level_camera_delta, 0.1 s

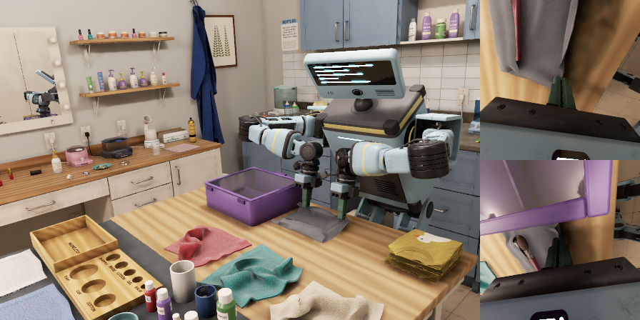R 215 579 1355, -14 98 -11, 76 17 63, 2. L 323 580 1235, -14 98 -12, 75 19 63, 2. Base. Camera 619, -2 27 96, 100 7 0

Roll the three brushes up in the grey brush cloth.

R505511505495500505499 L505512504496500504499 B500500500
